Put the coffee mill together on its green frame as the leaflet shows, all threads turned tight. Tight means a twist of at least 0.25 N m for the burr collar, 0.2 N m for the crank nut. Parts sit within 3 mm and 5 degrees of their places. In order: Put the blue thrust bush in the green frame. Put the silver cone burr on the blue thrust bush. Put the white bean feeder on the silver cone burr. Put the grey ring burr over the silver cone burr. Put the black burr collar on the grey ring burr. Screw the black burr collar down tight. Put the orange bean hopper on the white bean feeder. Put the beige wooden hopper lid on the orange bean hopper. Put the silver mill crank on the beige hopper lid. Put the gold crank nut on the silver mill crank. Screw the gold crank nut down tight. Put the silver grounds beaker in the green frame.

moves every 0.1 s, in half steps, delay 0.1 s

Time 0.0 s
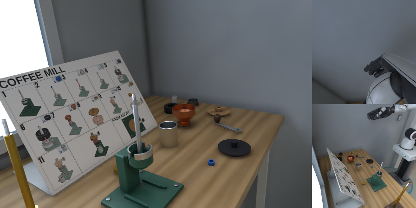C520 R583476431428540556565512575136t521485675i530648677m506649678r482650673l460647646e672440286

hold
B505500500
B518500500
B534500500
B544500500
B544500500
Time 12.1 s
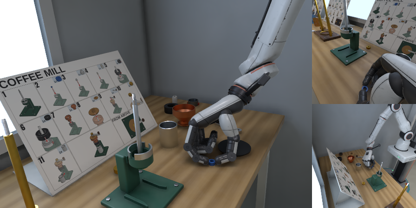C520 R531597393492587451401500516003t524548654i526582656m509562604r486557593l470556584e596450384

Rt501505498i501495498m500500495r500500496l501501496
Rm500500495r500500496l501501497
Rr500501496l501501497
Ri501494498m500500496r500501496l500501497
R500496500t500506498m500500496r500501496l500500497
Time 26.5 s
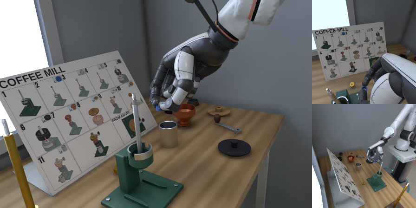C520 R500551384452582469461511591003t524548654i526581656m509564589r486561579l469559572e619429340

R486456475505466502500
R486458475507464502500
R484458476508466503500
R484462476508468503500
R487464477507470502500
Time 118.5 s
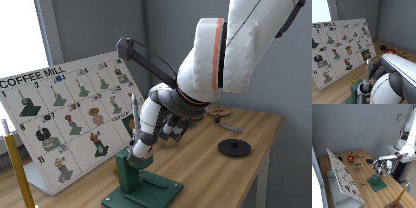C520 R487566367447585506511500599021t523537654i524596656m509563589r486560580l469559573e591436334

Rt502500509i498504512m500500502r500501500
Rt500481521i496528522m500499507r500499502l501499502
Rt496464521i496545519m500501510r500497509l500500504
Rt499454510i500541507m500500509r500498507l501498506
R501500502t499469500m500500508r500498510l501497509
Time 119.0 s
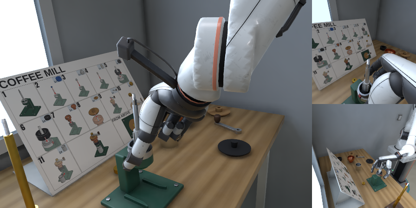C520 R487566367448585506511499599069t522508678i519635679m509563598r486558586l469559576e592436334

Ri502509498m500498506
Rt499495498r500499504l501498504
Rt499497499r500500502l500500502
hold
hold
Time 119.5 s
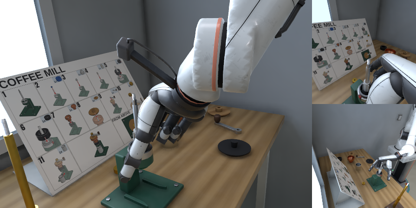C520 R487566367447585506511500599100t521484675i522648676m509562605r486557594l470555585e591436334

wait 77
R517488500
R536476499
R561466502498498501500
R580462512496496500500t500509502i499490502
R585464538492492497500t500514502i499485502
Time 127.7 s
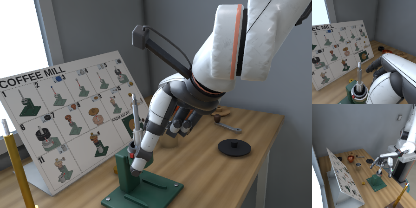C520 R494561367447585505510500600100t521484675i522649676m509562605r486557594l469555585e600433334

R578470562490488495500t500516501i500483501
R555478588490490495500t500512500i500487500
R532486601490494497500t500510500i500488500
R516494608493498498500t500512500i500488500
R506500609496500500500t500512500i500495500
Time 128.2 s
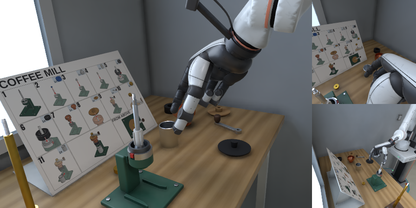C520 R511554385449586493501509600068t521504677i521625678m509562605r486557594l469555585e623429337

R504504610498500501500t500509500i500495500
R504506610498502501500t500502500i500494500m500500499r500500499l501500499
R506506611499502503500i500498500m499500500l501500500
R508508609500500504500t500502500i500497500
R510508610500498504500t500502500i500502500m500500501
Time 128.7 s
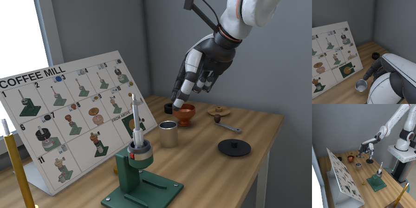C520 R513556415448585487499514599052t522515677i521614678m509562605r486557594l470555584e614430345

R511506605500498506500
R509502584500500506500
R508498565502502506500
R504494556505502507500
R504496556505500507500
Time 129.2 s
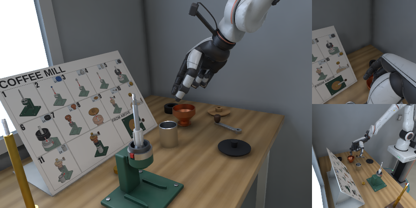C520 R515560438445582484495516599051t522517677i521616678m509562606r486557594l470555585e608434359

R510502576505500509500
R514508597505502513500
R518516607505500513500
R521524604507500512500
R522532601508502514500
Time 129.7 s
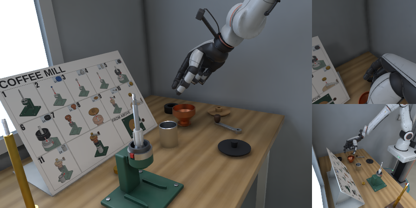C520 R518562458438577486493512599051t522517677i521616678m509562606r486557593l470555585e604440373

R520542595508502516500
R518552585510500515500
R515558573509500513500
R513548555509502512500
R508534533507502508500
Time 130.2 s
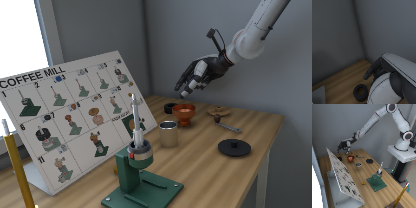C520 R522573484430570489489504599051t522517677i521616678m509562606r486557593l470555585e603456395

R504518516
hold
hold
hold
hold
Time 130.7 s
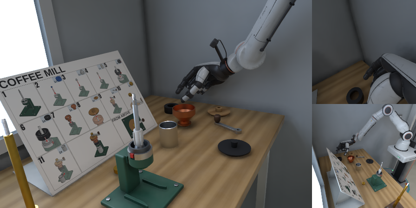C520 R524580491426567492489500599051t522517677i521616678m509562606r486557593l470555585e602461400

hold
R499498498
R499498496
hold
hold
hold
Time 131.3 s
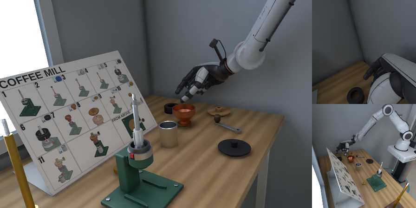C520 R523580491426567492490500599051t522517677i521616678m509562606r486557593l470555585e602461400

R491504499
R480512497
R466520496
R461524494
R468528495
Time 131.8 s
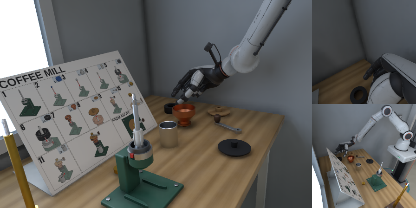C520 R518584490426567492489500599051t522517677i521616678m509562606r486557593l470555585e600463401

R482524498
R492522497
R497518499
R502512499
R502502499501502502500
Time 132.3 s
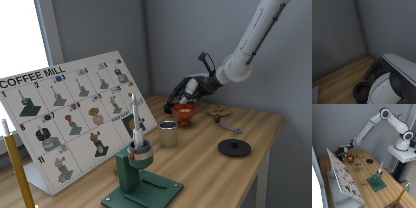C520 R514590490427567492489500599051t522517677i521616678m509562606r486557593l470555585e596469403

hold
Rt500503500i500497500
Rt500505500i500495500
Ri500495500
Rt500504500i500495500
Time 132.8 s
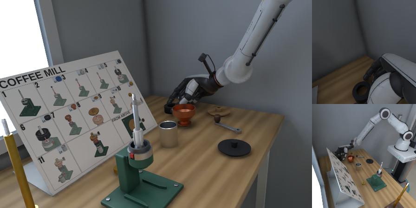C520 R514591490426567493490500600045t522520677i521613678m509562606r486557593l470555585e595469403

Rt500504500i500495500
Rt500504500i500495500
Rt500504500i500495500
Rt500505500i500495500
Rt500505500i500495500
Rt500503500i500497500m500500499
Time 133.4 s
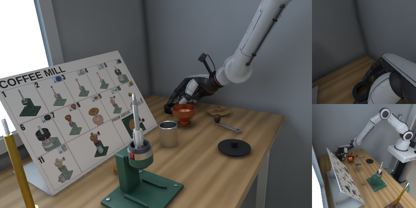C520 R514591490426567493490500600035t522527677i521605678m509562606r486557593l470555585e595469403

Rt500509498i501491498m500500496r500501497l500500498
Rt501516497i502485497m500499495r500500496l500500496
Rt501518497i502483497m500500495r500500496l501501496
Rt501518497i501482497m500500495r500500496l501501496
Rm500500495r500500496l501501496
Rm500500496r500501496
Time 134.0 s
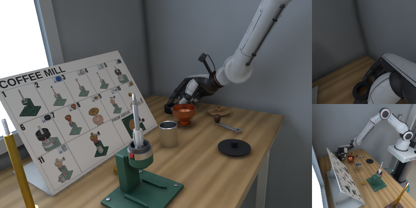C520 R514591490426567493490500600033t521528677i522603678m509561599r486557589l470556580e595469403

Rm500500496r500501496l500501497
R501496497m500500496r500501496l500501497
R501480497m500500496r499501496l500501497
R497460493500496500500
R485444478500486500500m500502498r499502498l500501498
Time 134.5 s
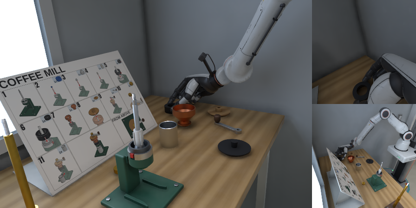C520 R514589490426567493490500600033t521528677i521603678m509561592r486558582l470558575e596468403

R474438461499478498500
R465444449499470498500
R461452442500464500500m500501499r500502499
R460458436500460500500
R465458430498460501500
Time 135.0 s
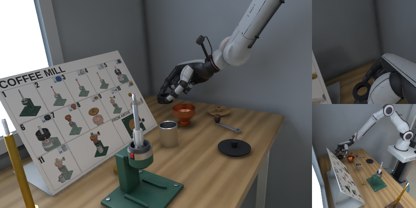C520 R506575479430567477469500595034t521528677i521603678m509563590r486560580l469559573e597461397

R469458426498462501500
R473458425498462501500
R476458421498460501500
R479456418498460501500
R483458417498460501500
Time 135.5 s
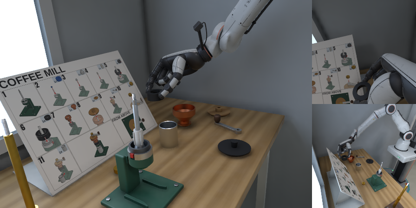C520 R499565460440568457441500581034t521528677i521603678m509564589r486561580l469559573e596457393

R484458414498460501500
R484456414498460501500
R483456412497460499500
R483458412497462499500
R483458412498462501500
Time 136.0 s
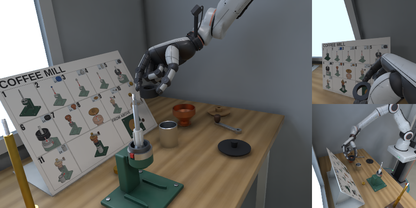C520 R494552434462568437415500552034t521528677i521603678m509564589r486561580l469559573e595453387

R485458411498460501500
R483456412498460501500
R483456410497460499500
R483456410497462499500
R483458412498462501500
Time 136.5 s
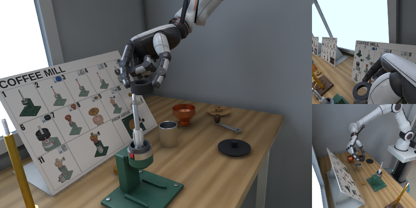C520 R490541410486568428402500519034t521528677i521603678m509564589r486561580l469559573e590451381

R485458411498462501500
R484460414497462499500
R485462422497466499500
R490472440498474501500
R495480459496484501500
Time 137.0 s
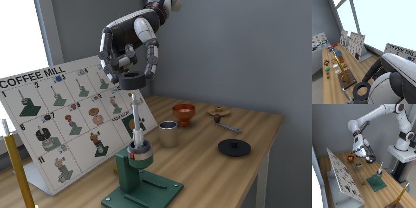C520 R486530386511568428401501485034t521528677i521603678m509564589r486561580l469559573e583451376

R498488479496492500500
hold
hold
hold
hold
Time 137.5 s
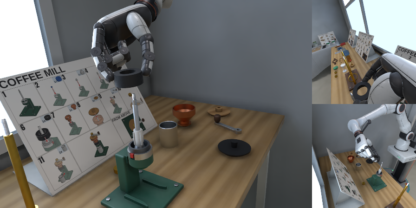C520 R485528381517567428403501477034t521528677i521603678m509564589r486561580l469559573e581452375

hold
R504498500t500518497i503482497
hold
hold
hold
R507498484
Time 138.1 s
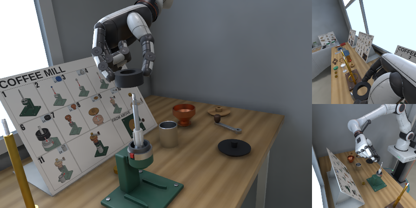C520 R486528381517567428403500478034t520528677i522603678m509564589r486561580l469559573e581452375

R511498468
R515498451501500502500
R517502449
R514522458
R510544475
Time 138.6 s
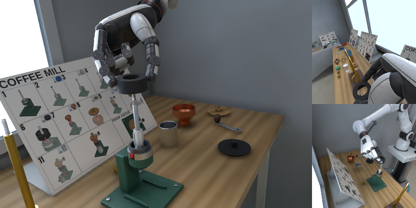C520 R488529371516568428403500478034t520528677i522603678m509564589r486561580l469559573e585447369

R505564490
R502574499
R502574499t503518497
R503568501
R502552499
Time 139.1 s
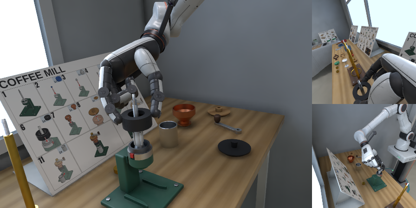C520 R489548368517567428403500477034t521528677i522603678m509564589r486561580l469559573e580451372

R503536501
R503524501
R503520501
R502510499
hold
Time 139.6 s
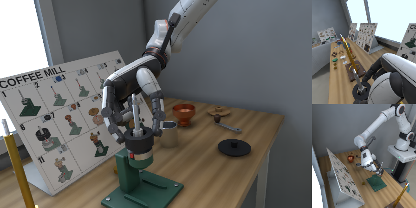C520 R489557369517567428403500477034t521528677i522603678m509564589r486561580l469559573e577455374

hold
hold
hold
R504502499
R504506499
R502506499
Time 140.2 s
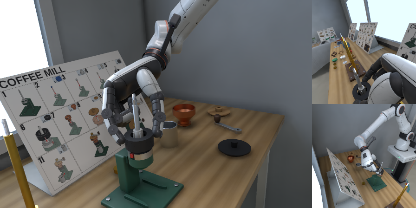C520 R489557368516567428403500478034t521528677i522603678m509564589r486561580l469559573e577455374

R503506501
R503506501
R504506499
R504506499
R504506499
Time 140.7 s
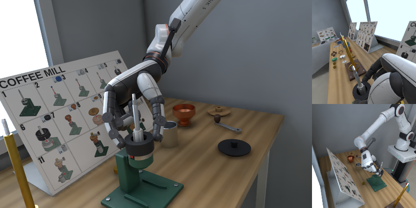C520 R489559368516567428403500478034t521528677i522603678m509564589r486561580l469559573e576456375

R502498499
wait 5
Rt501515498i501485497
Rt501506499i501494499
Rt500499500i500501500
R504498500t500499500
Rt500498500i500501500
Rt500498500i500502500
R502498499t500496500i500504500m500500501r500500501l500500501
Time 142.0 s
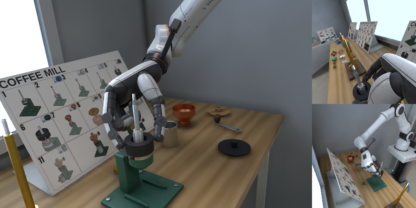C520 R489560368516567428403500478037t521526677i521606678m509564589r486561580l469559573e576456375

Rt500493500i500509500m500499507r500500504l501498505
Rt500495500i500506500m500497510r500499506l500498504
Rm500498511r500498504l501498508
Rm500500508r500496506
R502498499505498502500m500501505r500497505l501499506
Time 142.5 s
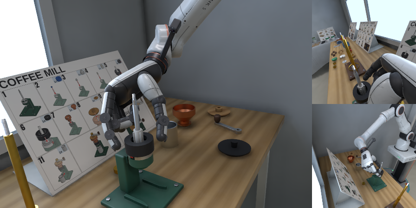C520 R489560368517567428403500478046t521520677i521614678m509561601r486559586l469556580e576456375

R504496499510496505500m500500503r500499507
R505492496519496505500m500500502r500500503
R504492494526494507500r500500503
R503492492531492509500
R505492492534492510500
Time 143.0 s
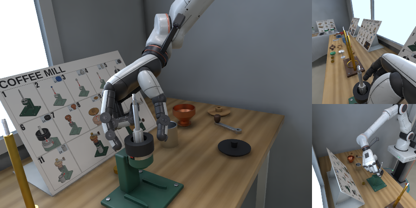C520 R489559368516579441404500473047t521520677i521614678m509562605r486557593l470556584e579452371

R505492492534492510500
R506494493534492510500
R505494492534492510500
R505494492533490513500
R505494492533490513500
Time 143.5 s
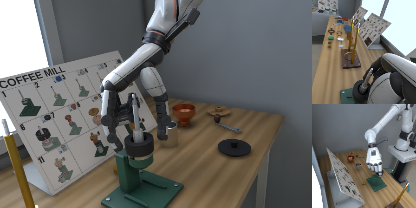C520 R489559367511595470406500466047t521520677i521614678m509562605r486557594l470556584e587442360

R505496492530492512500
R506496493523494510500
R505496496516496507500
R504498499508498503500
hold
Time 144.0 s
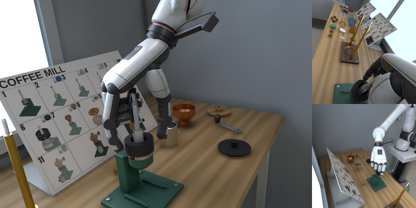C520 R490559367504600492408500461047t521520677i521614678m509562605r486557594l470556584e594437352

R502498499
hold
Rt500502500i500498500
Rt500505500i500495500
Rt500505500i500494500
Rt500505500i500494500
Rt500504500i500494500
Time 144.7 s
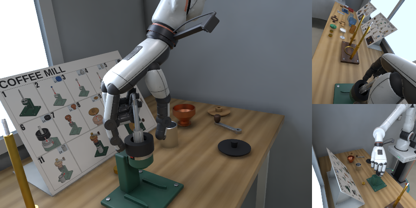C520 R490559367504600492408500461041t521524677i521609679m509562605r486557594l470556584e594437352

Rt500504500i500499500
Rt500504500i500500499
Rt500505500
Rt500505500
Rt500500499
Rt500503499i500495500m500500499r500501499l500500499
Rt501507499i501491499m500499495r500500496l501500496
Ri501492499r500500496l501501496
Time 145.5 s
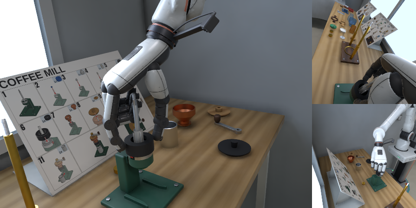C520 R490559367504600492408500461034t521530676i521608678m509562605r486557594l470556584e594437352

Rm500500495r500500496l501501496
Rm500500495r500500496l501501496
Rr500500496
Rm500500496r500501496l500501497
R504498500501500502500m500500496r499501496l500501497
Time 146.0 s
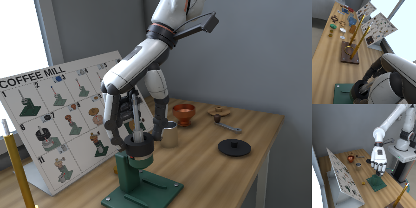C520 R490559367504600492408500461032t521531677i522607678m509562597r486557587l470557577e594437352

hold
Rm500500496r499501496l500501497
R502498499
Ri500492499m500501497r500502498l500501498
hold
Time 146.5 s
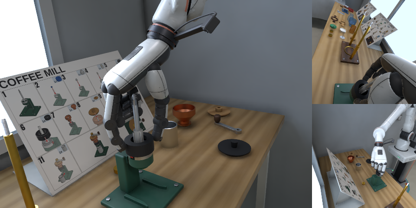C520 R490559367503600492408500461032t521531677i522607678m509562592r486558581l469559573e594437352

Rm500502498r500502499
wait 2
Rt500505499i500495499m500499502r500499501l500500501
Rt500497500i500503500m500499503r500499503l500499502
Rt499495500i502505500m500499504r500499504l501499503
Rt490497500i510503500m500500504l501499503
Rt480503500i520497500m500500504r500499503
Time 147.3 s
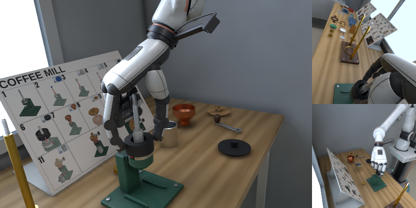C520 R490559367503600492408500461036t521529677i522610678m509563592r486559583l469558574e594437352

Rt475510500i524490500m500500503l500500502
Rt480512500i518488500m500500502r500500502
Rt492511500i507490500m500500502r500500502l501500502
Rt502511500i498491499
Rt507511500i494490499m500500502
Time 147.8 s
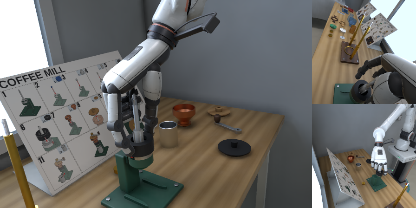C520 R490559367503600492408500461021t492538677i550599678m509563596r486558586l469558577e594437352

Rt508508501i495494499r500500501
Rt509506500i495495499l500500501
Rt511504500i494497499m500500501
Rt513503500i491498499r500500501
Rt515503499i489499498
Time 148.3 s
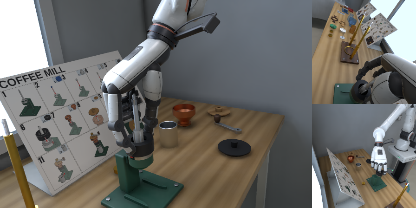C520 R490559367503600492408500461019t496539677i545597678m509563598r486558588l469558579e594437352

Rt517504499i488498499
Rt517506498i488497498
Rt516508498i489495499
Rt513509498i491494499
Rt507500500i494502501
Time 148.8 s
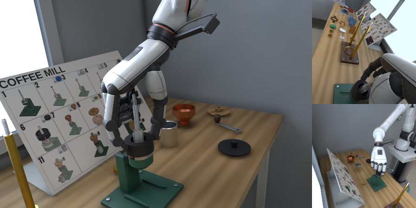C520 R489559367503600492408499461032t515531677i527606677m509563599r486558589l469558579e594437352

Rt503497499i497504500m500500501
Rt501496500i499505500
Rt495497500i506503500
Rt484501500i516499500
Rt476508500i524492500
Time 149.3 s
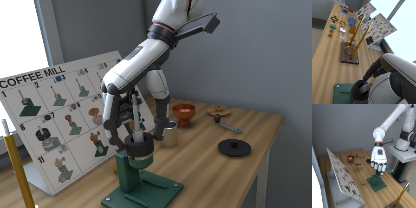C520 R490559367503600492408500461039t520527677i522611678m509562600r486558589l469558579e594437352

Rt477512500i522489500
Rt487512500i512489500
Rt499511500i502490499
Rt506512500i495490499
Rt507511500i494491499
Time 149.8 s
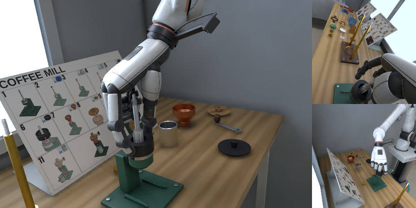C520 R490559367503600492408500461019t492540677i550597678m509562600r486558589l469558579e594437352

Rt508506500i495495499
Rt510505500i494497499
Rt513503500i492498499
Rt515503500i490499499
Rt516504499i488498498
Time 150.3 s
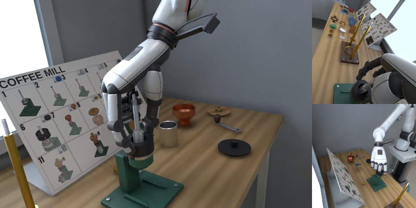C520 R490559367503600492408500461021t497538677i543598678m509563600r486558589l469558579e594437352

Rt517505498i488497498
Rt516507498i488496499
Rt515509498i490494499
Ri493493499
Rt504499500i496503500
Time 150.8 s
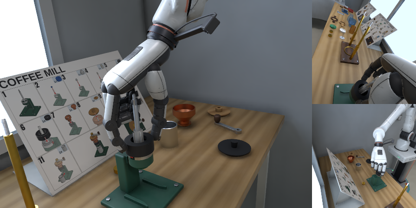C520 R489559367503600492408499461032t517531677i525606678m509563600r486558589l469558579e594437352

Rt501496499i499505500
Rt498496499i503505500
Rt489499500i512501500
Rt478505500i521495500
Rt475511500i524490500
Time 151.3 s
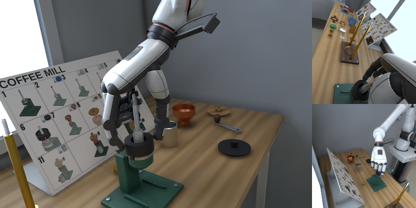C520 R490559367503600492408500461039t517527676i526611678m509563600r486558589l469558579e594437352

Rt483512500i517489500
Rt495511500i506490500
Rt504511500i497490499
Rt507511500i494490499
Rt508507501i495494499
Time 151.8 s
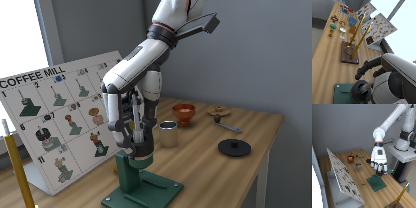C520 R490559367503600492408500461017t493540677i549596677m509563600r486558589l469558579e594437352

Rt509505500i495496499
Rt511504500i493498499
Rt513503500i490499499
Rt515503499i488499499
Rt516504499i487498499
